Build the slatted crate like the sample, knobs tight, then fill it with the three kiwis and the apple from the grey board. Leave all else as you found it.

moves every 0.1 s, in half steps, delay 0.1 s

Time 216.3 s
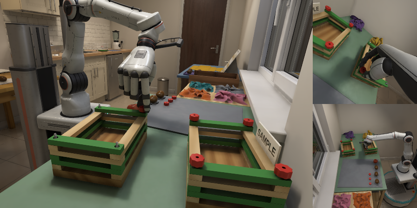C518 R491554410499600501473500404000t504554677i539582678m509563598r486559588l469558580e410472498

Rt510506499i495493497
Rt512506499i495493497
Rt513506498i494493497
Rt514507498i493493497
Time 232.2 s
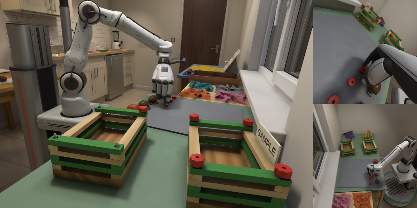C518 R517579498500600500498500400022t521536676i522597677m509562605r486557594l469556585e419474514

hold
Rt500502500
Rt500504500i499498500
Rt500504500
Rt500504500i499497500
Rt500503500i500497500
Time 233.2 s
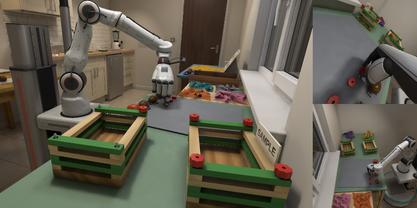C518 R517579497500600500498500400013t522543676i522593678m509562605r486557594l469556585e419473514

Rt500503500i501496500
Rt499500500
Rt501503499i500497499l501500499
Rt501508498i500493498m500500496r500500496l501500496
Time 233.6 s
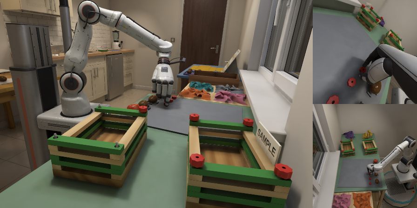C518 R517579497500600500498500400010t521545677i523590678m509562605r486557594l469556585e419473514

Rt502512497i501490497
R499496498i501490497m500500495r500500496l501501496
R495482494t501512497i501489497m500500496r500500496l501501496
R487464485m500500496r500500496
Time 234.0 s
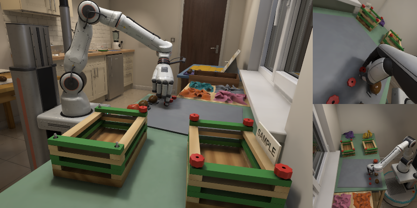C518 R517579497500600500498500400008t522546676i522589678m509562601r486557590l470556581e419473514

R471446467500504500500m500500496r500501496l500501497
R457438450500508500500m500500496r500501496l500501497
R446438438499512498500m500500496r500501496l500501497
R442444434500514500500m500500496r499501496l500501497
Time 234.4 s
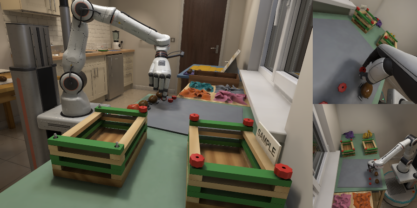C518 R511569491500600500495500400008t522546676i522589678m509563596r486558585l470557576e410471512

R441444432500514500500m500500496l500501497
R441444429498514501500m500501496r499502498l500501498
R441444429497512503500
R441446429497512503500
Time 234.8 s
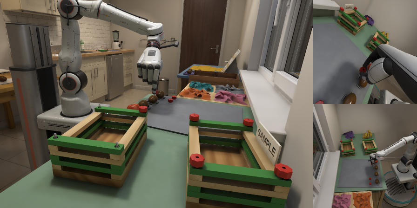C518 R499556477502600501485501401008t522546676i522589678m509563591r486559581l469559573e397469510

R438454429498514501500r500502499
R434462424500514503500
R433474420498514504500
R432484419497514503500
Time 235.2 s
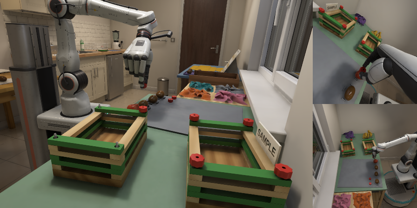C518 R486546461501600501476501403009t522546676i522589678m509564589r486561580l469559572e387470511

R432492419497514503500
R433496420497514503500
R432500419497514503500
R432500419496512501500
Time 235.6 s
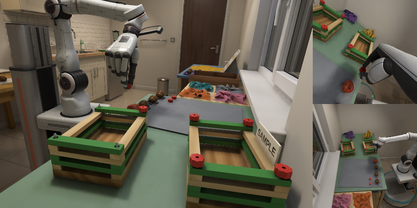C518 R471544444501600501467501406009t522546676i522589678m509564589r486561580l469559572e381470514

R431500417497514500500
R432500421498514501500
R440504431497512503500
R453506443497510503500
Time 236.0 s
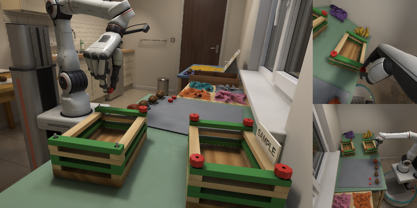C518 R456544426502600502458502409009t522546676i522589678m509564589r486561580l469559572e382470518

R469512461
R482516479
R492514491
hold
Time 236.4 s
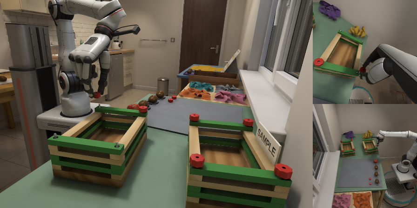C518 R449546417501600501454502411009t522546676i522589678m509564589r486561580l469559572e384470518

hold
hold
hold
hold
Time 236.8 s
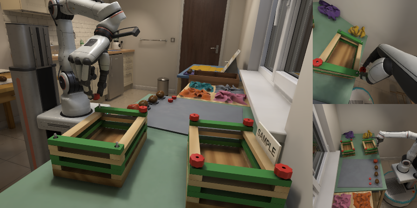C518 R449547417501600500454501411009t522546676i522589678m509564589r486561580l469559572e384470518

hold
R501500502
R504504502498500501500
R507506502
R508506503
R508506503
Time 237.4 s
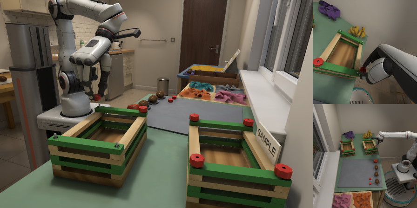C518 R449548417500600500454500411009t522546676i522589678m509564589r486561580l469559572e384470517

R508508503
R508508503
R508508503
R505506503
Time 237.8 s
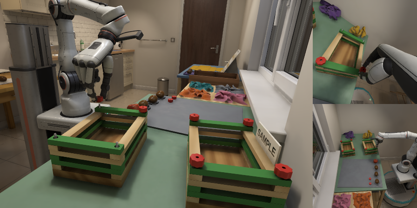C518 R451550418500600500454500411009t522546676i522589678m509564589r486561580l469559572e385470516

R500506500
R496506498
R496504498
R496504498
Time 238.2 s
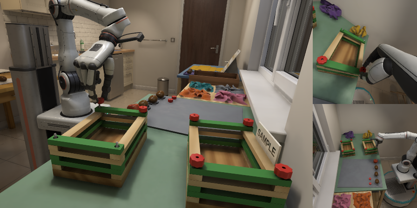C518 R452551418500600500454500411009t522546676i522589678m509564589r486561580l469559572e385470516

R496504498
R497504500
R498504501
R500506500
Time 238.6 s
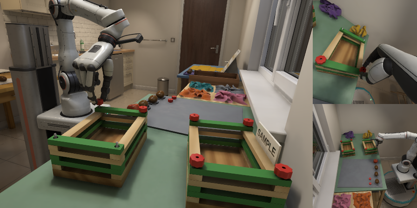C518 R451552418500600500454500411009t522546676i522589678m509564589r486561580l469559572e385470516

R500506500
R501506502
R501506502
R500506500
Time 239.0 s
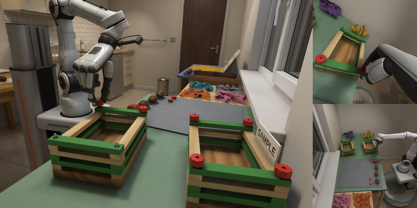C518 R451554418500600500454500411009t522546676i522589678m509564589r486561580l469559572e385470516

R500506500
R500500500
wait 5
Rt501510498i502491498m500500501r500500501l500500501
Rt500500499i500501499m500500502r500499502l500499502
Rt500495500i500505500m500499504r500499503l501499503
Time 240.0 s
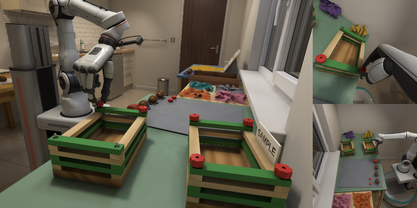C518 R451554418500600500454500411009t521547676i522590678m509564590r486561580l469559573e385470516

Rt495496500i504504500m500499504r500499503l501499503
Rt488500500i511500500m500500504r500500503
Rt483506500i515494500l500500502
Rt485509500i514491500m500500502r500500502
